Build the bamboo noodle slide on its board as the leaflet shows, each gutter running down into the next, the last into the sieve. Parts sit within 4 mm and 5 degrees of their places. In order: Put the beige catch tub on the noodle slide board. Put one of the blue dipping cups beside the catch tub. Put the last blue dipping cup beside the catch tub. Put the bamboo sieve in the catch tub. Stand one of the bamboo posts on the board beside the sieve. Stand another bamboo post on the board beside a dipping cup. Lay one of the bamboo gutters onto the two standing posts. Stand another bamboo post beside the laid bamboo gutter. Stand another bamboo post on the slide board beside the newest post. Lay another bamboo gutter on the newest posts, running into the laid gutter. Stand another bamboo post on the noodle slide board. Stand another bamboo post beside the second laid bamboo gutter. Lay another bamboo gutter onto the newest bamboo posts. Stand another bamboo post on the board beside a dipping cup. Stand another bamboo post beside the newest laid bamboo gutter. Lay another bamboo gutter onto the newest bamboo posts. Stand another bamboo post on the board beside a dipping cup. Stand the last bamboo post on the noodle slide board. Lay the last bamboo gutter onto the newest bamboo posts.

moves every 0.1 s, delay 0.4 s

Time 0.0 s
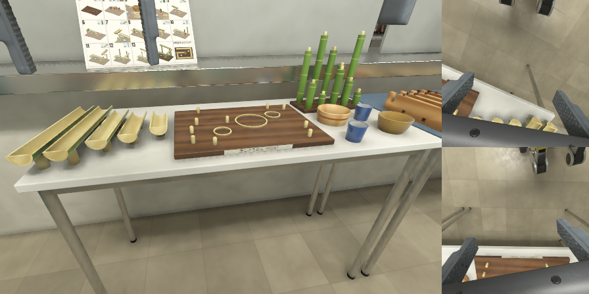C530 R549498306500600500409500459110e593473257 L466508310500600500409500460110e434474249 E476530

hold
R500499500 L500499500
R500495500e500495500 L500495500e500495500
R500489500e500489500 L500489500e500489500
R500484500e501484500 L500485500e499484500
R500481500e500481500 L500481500e500481500
R500477500e499479500 L500477500e501480500
R500474500e498478500 L500474500e503480501
R500477500e499479500 L500477500e501480501
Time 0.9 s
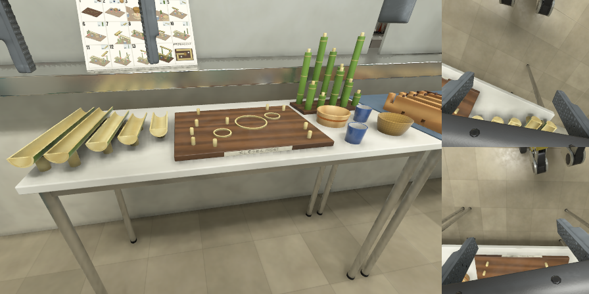C530 R549497306500600500409500459110e592472257 L466508310500600500409500460110e434473249 E476530

R500480500e500480500 L500480500e500480500
R500481500e500480500 L500480500e500480500
R500481500e501480500 L500481500e500480500
R500481500e500480500 L500481500e500480500
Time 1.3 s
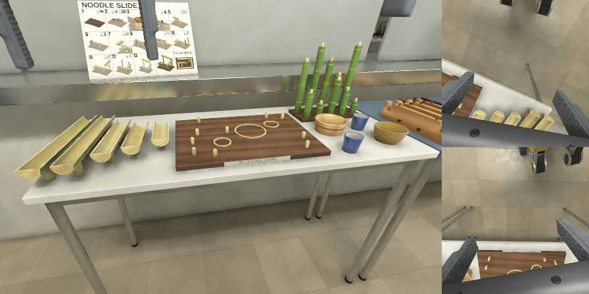C530 R549496306500600500409500459110e592471257 L466506310500600500409500460110e435473249 E476530

R500481500e500480500 L500481500e500480500
R500480500e500480500 L500480500e500480500
R500480500e500480500 L500481500e500480500
R500480500e500480500 L500480500e500480500
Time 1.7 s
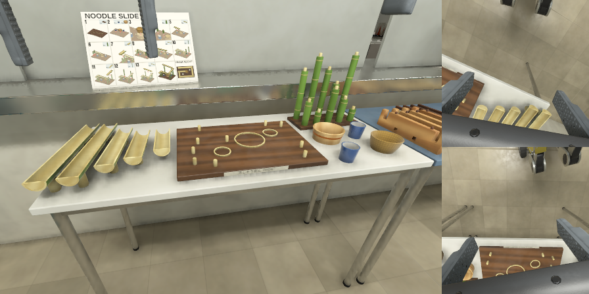C530 R549496306500600500409500459110e592471257 L466507310500600500409500460110e435473249 E476530

R500480500e500480500 L500479500e500480500
R500481500e501480500 L500480500e500480500
R500480500e500480500 L500480500e500480500
R500479500e500480500 L500480500e500480500
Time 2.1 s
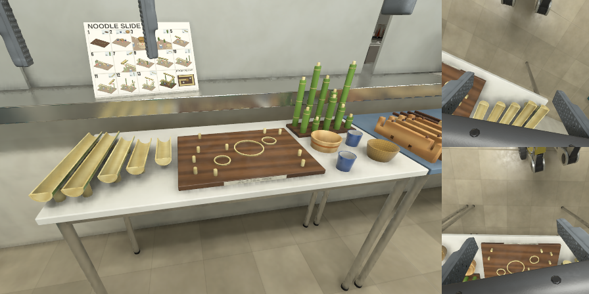C530 R549496306500600500409500459110e592471257 L466507310500600500409500460110e435473249 E476530

R500481500e500480500 L500481500e500480500
R500482500e501480500 L500482500e500480500
R500481500e500480500 L500481500e500480500
R500480500e500480500 L500480500e500480500
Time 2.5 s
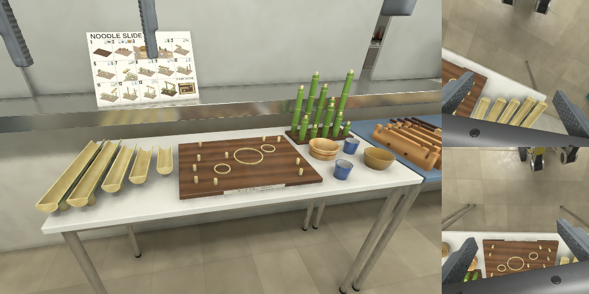C530 R549496306500600500409500459110e592471257 L466506310500600500409500460110e435473249 E476530

R500481500e501480500 L500481500e499480500
R500484500e502481500 L500484500e498480500
R500489500e502486500 L500490500e498484500
R500495500e501493500 L499495500e499492500
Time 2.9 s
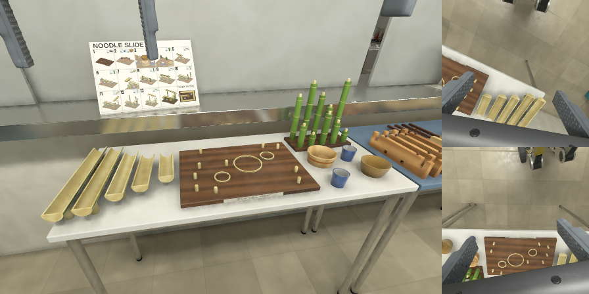C530 R549496306500600500409500459110e592471257 L466507310500600500409500460110e435472249 E476530

hold
hold
hold
L501499500
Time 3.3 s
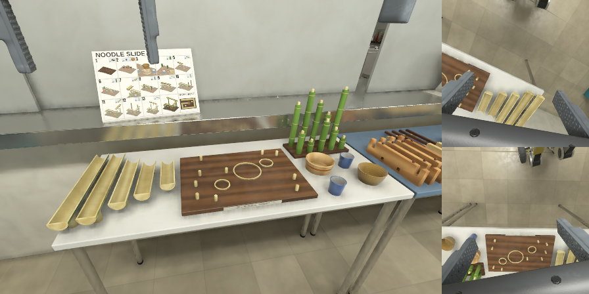C530 R549498306500600500409500459110e593473257 L466508310500600500408500460110e434474249 E476530

B500500498
B500500492
L500500500 B500500485
B500500477
B500500469
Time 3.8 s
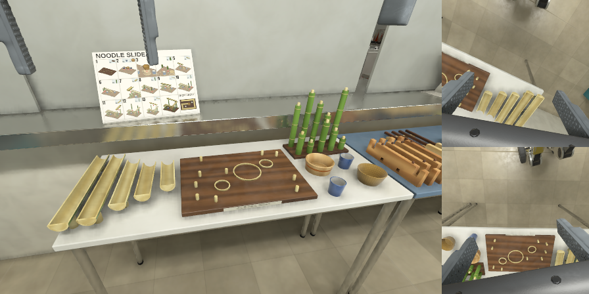C530 R549498306500600500409500459110e593473257 L466508310500600500409500460110e434474249 E476530

B500500462
L501500500 B500500456
R501500499 B500500450
B500500444
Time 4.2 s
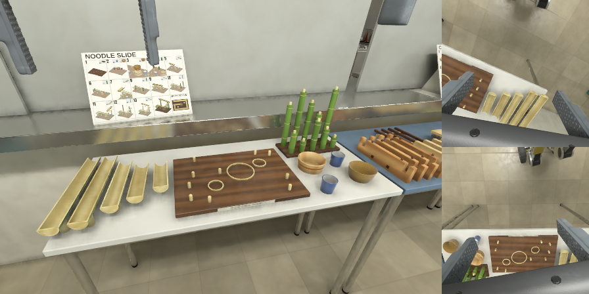C530 R549498306500600500409500459110e593473256 L466508310500600500409500460110e435474250 E476530

B500500438
B500500433
B500500429
B500500426
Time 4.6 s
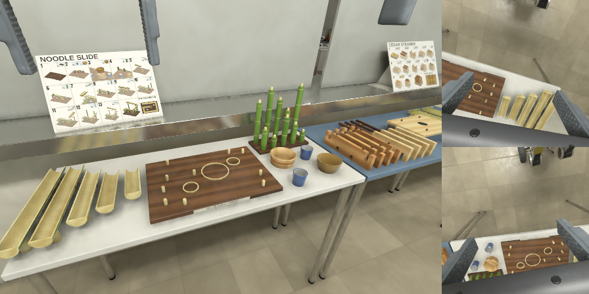C530 R550498306500600500409500459110e594473255 L466508310500600500409500460110e435474250 E476530

B500500423
B500500420
B500500418
R501499500 L501500500 B500500418
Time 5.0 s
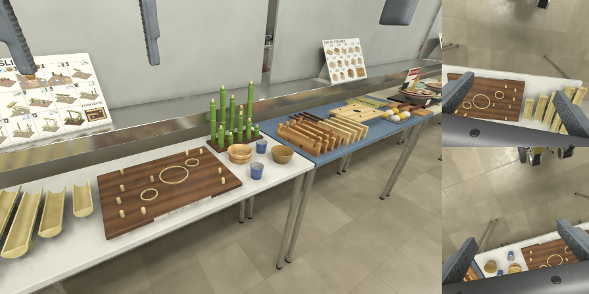C530 R550498306500600500409500459110e594473254 L466508310500600500409500460110e435474251 E476530

B500500418
R500500500 B500500418
B500500420
B500500422
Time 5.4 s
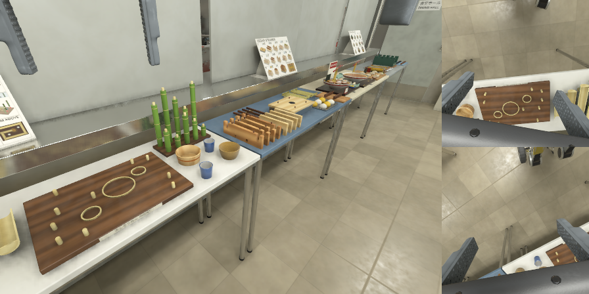C530 R550498306500600500409500459110e593473257 L466508310500600500409500460110e434474249 E476530

B500500425
B500500428
B500500432
L499499500 B500500437
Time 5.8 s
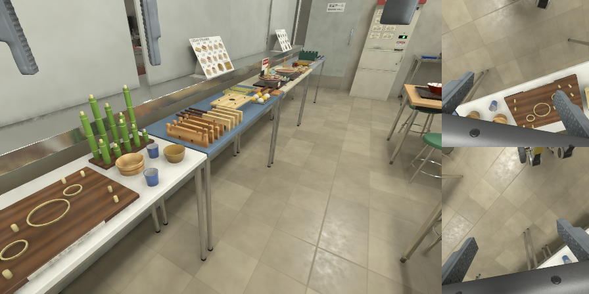C530 R550498306500600500409500459110e594473254 L467508310500600500409500460110e436474251 E476530

B500500442
B500500448
B500500454
R499500500 B500500461
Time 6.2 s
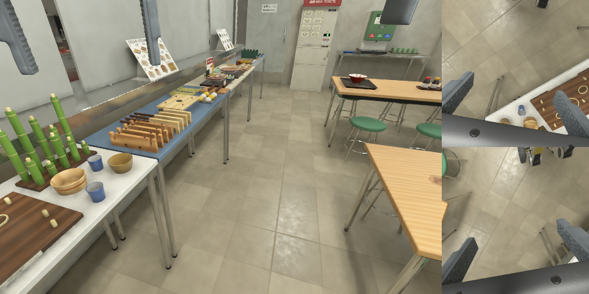C530 R550498306500600500409500459110e594473255 L467508310500600500409500460110e435474251 E476530

B500500468
B500500475
L499500500 B500500482
R499500500 B500500490
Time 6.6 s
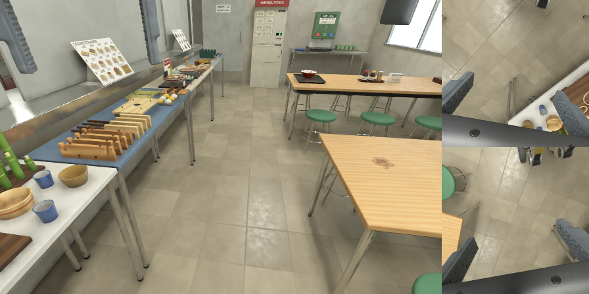C530 R550498306500600500409500459110e593473256 L466508310500600500409500460110e435474250 E476530

B501500498
B504500506
B510500515
L499501501 B517500524
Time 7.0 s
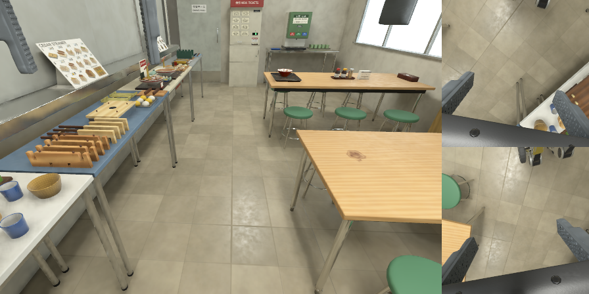C530 R549498306500600500409500459110e593473257 L466508310500600500409500460110e434474249 E476530

R499500502 L498501501 B523501533
B528501541
R498500501 B533501548
B538502555
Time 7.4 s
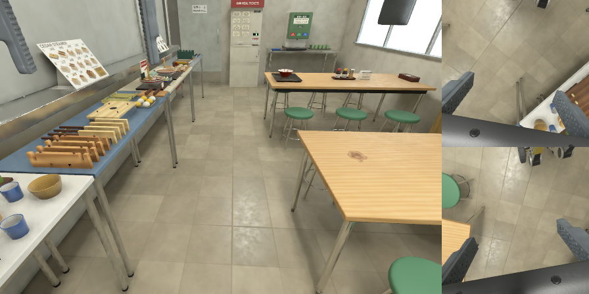C530 R549498306500600500409500459110e591473259 L466508310500600500409500460110e433474250 E476530

B543503561
L498501501 B546503567
B549503571
B551503575
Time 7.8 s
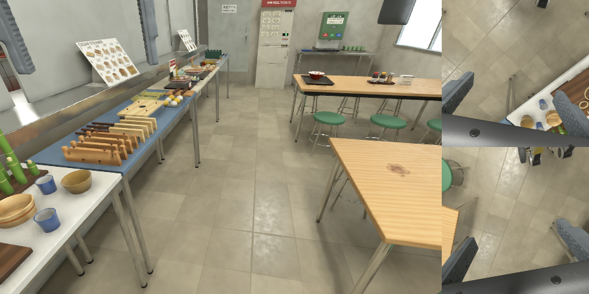C530 R549498306500600500409500459110e590473261 L466508310500600500409500460110e432474249 E476530

B553504578
L499500500 B555504580
B555504580
B555504580
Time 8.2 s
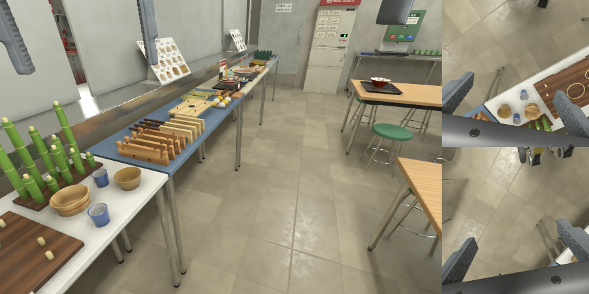C530 R549498306500600500409500459110e590473262 L466508310500600500409500460110e432474249 E476530

B554504579
B553504577
B550504573
B547503569
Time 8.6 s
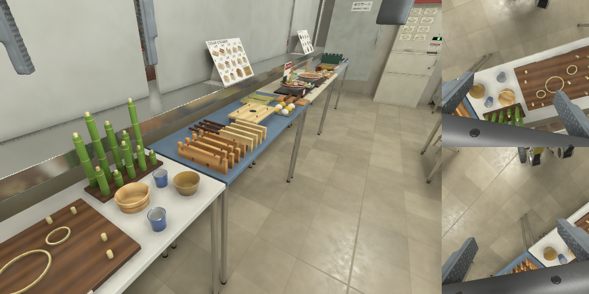C530 R549498306500600500409500459110e590473262 L466508310500600500409500460110e432474249 E476530

B544503564
B540502559
B536502552
B531501545
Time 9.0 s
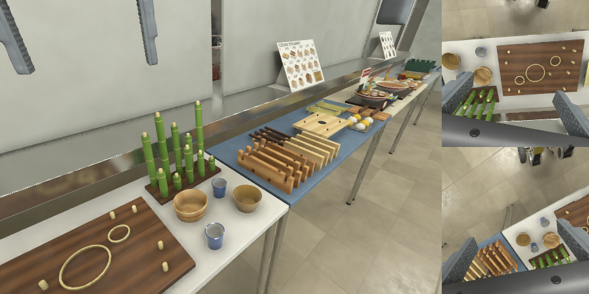C530 R549498306500600500409500459110e590473261 L466508310500600500409500460110e432474249 E476530

B526501537
B520500529
L501499499 B514500521
L502499499 B507500512
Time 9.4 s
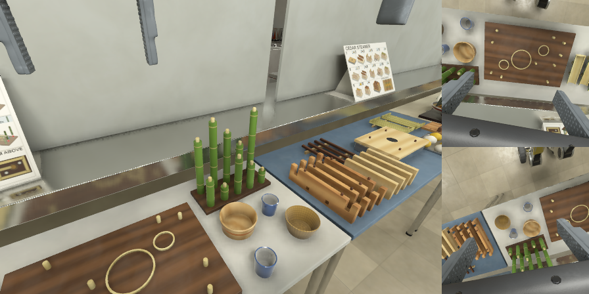C530 R549498306500600500409500459110e591473260 L466508310500600500409500460110e433474249 E476530

R502500498
hold
hold
R500500501
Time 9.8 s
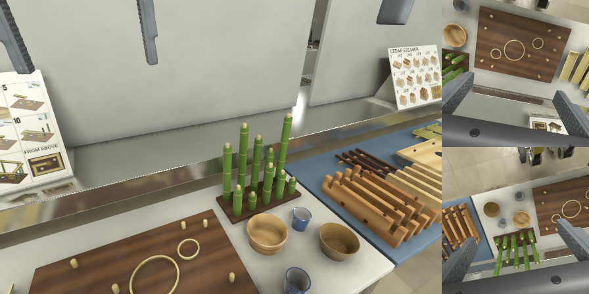C530 R549498306500600500409500459110e592473257 L466508310500600500409500460110e434474249 E476530

hold
hold
hold
E506504
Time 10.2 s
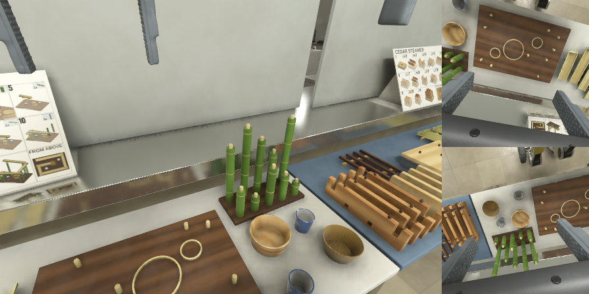C530 R549498306500600500409500459110e593473257 L466508310500600500409500460110e434474249 E476530

E527518
E558538
E588558
E602567
E596563
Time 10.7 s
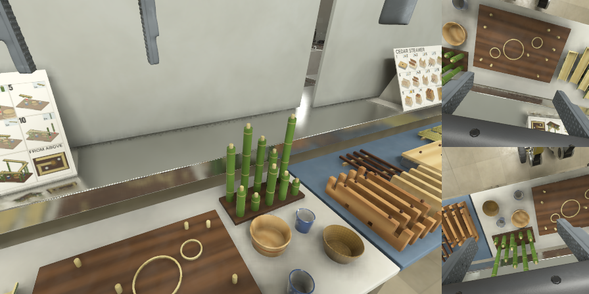C531 R551498306500600500408500461110e593473256 L467508311500600500408500461110e435473250 E477531

E569545
hold
hold
hold
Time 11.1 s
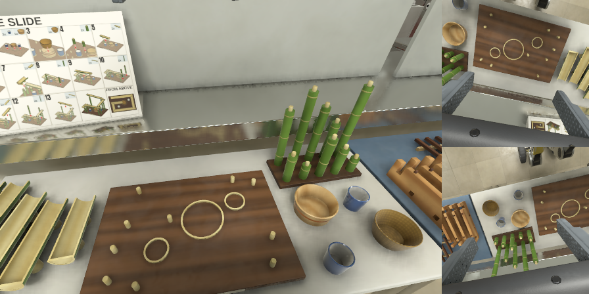C544 R576492285500600500400500496110e598467223 L499502320500600500400500496110e447468274 E497545

hold
hold
hold
hold
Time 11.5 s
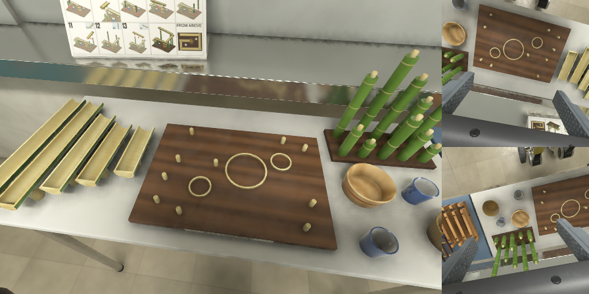C551 R584490272500600500401500514110e595465208 L516500320500600500401500514110e456466285 E508551

R501500500
R503501500500502500500
R508503499501505501500
R514506498502509501500
R519509498502512501500
R523511497502515502500
R527514496503518502500
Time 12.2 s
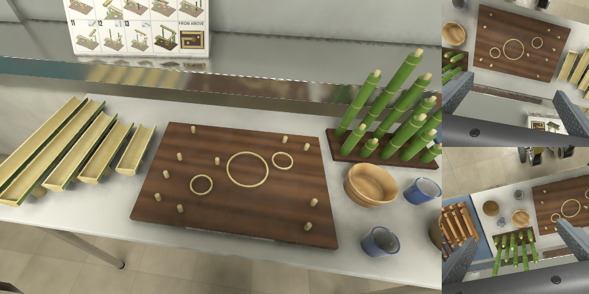C551 R586490272500600500401500516110e596466207 L516500320500600500401500514110e456466285 E508552

R531519496503520503500
R533523496502522503500
R534528495502524504500e516522488
R533533496501525504500e519527488
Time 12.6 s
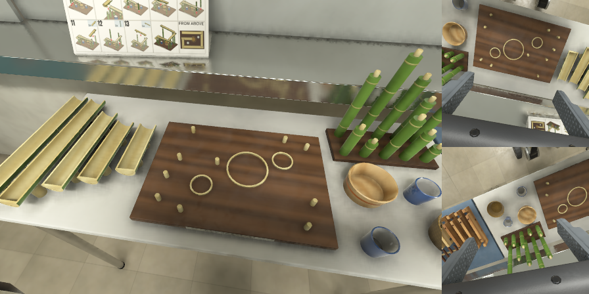C551 R595494271498600504407496536110e600470202 L516500320500600500401500514110e456466285 E508552

R532539497500525505500e519529491
R529544499500524505500e518530492
R524548501499524505500e518532495
R519551503497523505500e518533499
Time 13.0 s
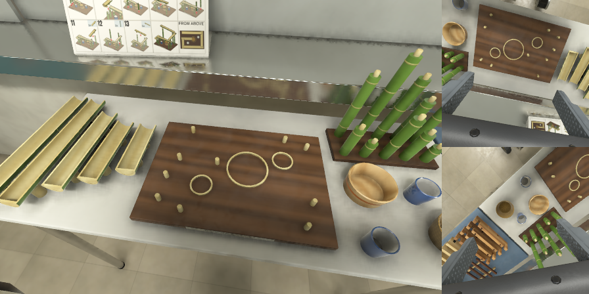C551 R611508269494599509428489569110e607480197 L516500320500600500401500514110e456466285 E508552

R514554507497522505500e518534503
R507555511497520504500e517534506
R500554514496518504500e516533510
R494553517496517503500e515533516
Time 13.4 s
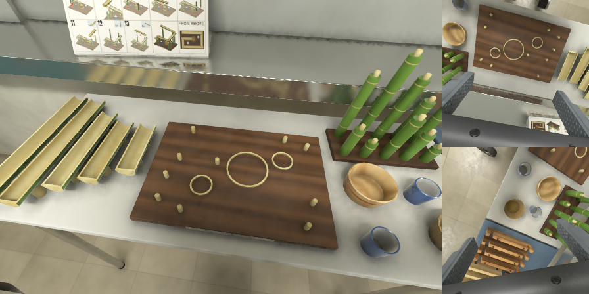C551 R621526269489599511455485588110e616494195 L516500320500600500401500514110e456466285 E508552

R489551520496515501500e513530517
R484547521497512500500e511526521
R479543522497510500500e510524523
R476538522498509499500e509522525
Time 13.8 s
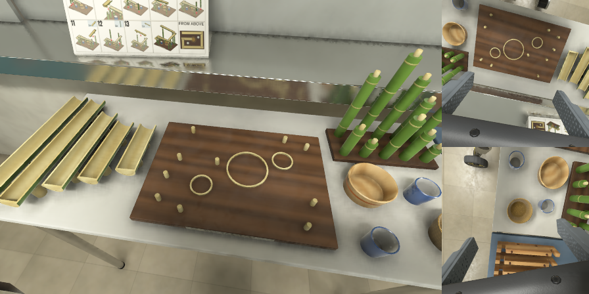C551 R623550274485598509485489598110e623510199 L516500320500600500401500514110e456466285 E508552

R475533522499508497500e507517526
R474529521500506496500e506513526
R474526519500505497500
R476521517501504497500
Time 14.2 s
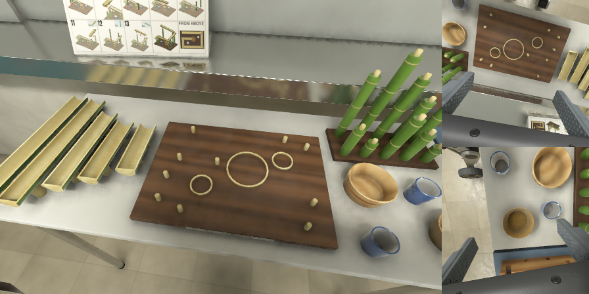C551 R615570284486599507503494600110e627520209 L516500320500600500401500514110e456466285 E508552

R477517515502503496500e502506522
R479515513502502496500e500501522 Le498498501
R481512511502502496500e500498520 Le499501501
R484509510503501497500e500499517
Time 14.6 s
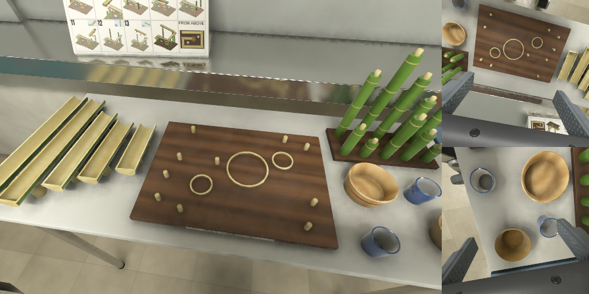C551 R604583293492599507511494599110e629526221 L516500320500600500401500514110e456466285 E508552

R487508507502501497500e500500514
R489506505501501498500e500499512
R492504504501501498500e500498510
R495503502501500499500e499499506
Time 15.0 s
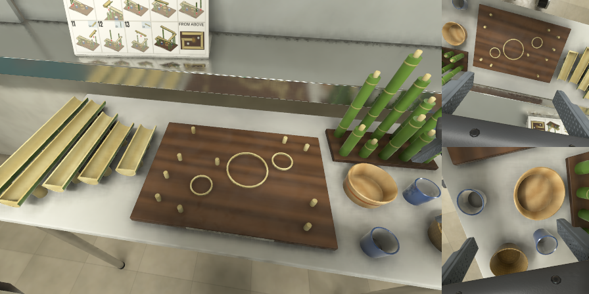C551 R595589298498599510514490598110e629526230 L516500320500600500401500514110e456466285 E508552

R497501501e500499502
hold
hold
hold
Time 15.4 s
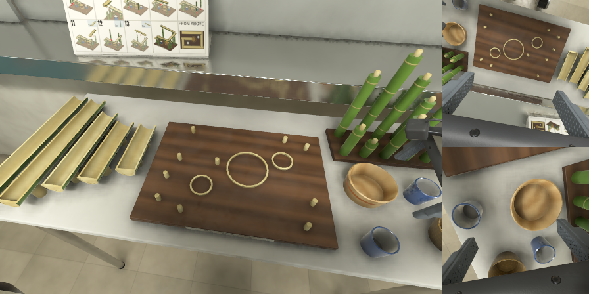C551 R591591301502599512515488598110e629526234 L516500320500600500401500514110e456466285 E508552

hold
L500501502501500500500
L501502504502500500500
L502504507504499499500
L503506510505499499500
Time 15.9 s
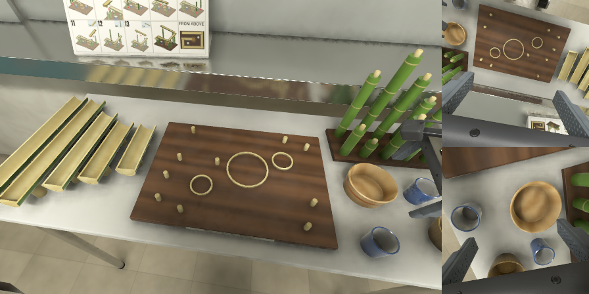C551 R590592301502599513515487598110e629526234 L516500320500600500401500514110e456466285 E508552

L503506513507500499500e497504505
L504507516508500499500e496506508
L505508519510500498500e496505507
L507508521512500497500e495505506
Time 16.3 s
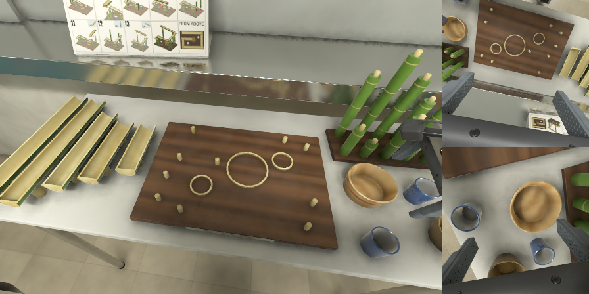C551 R591592301502599513515487598110e629526234 L517502323501600506401500513110e456466285 E508552

L509506523513501496500e494506507
L511505524515502495500e493506509
L513503525516503494500e492507509
R500501500 L516500525517504493500e492508509
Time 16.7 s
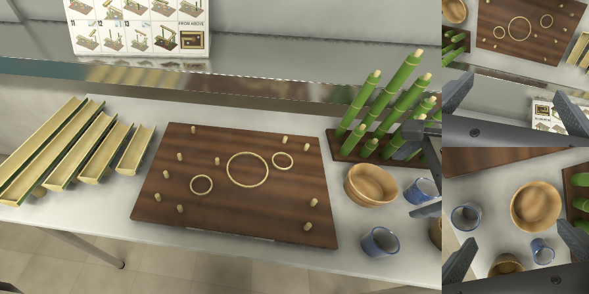C551 R591591301502599513515487598110e629525234 L519505331504598520401501514110e454468288 E508552

L519496525519506491500e492509510
L522492523520508490500e490509510
L524487521521509488500e490510510
L526481517522511487500e489510510
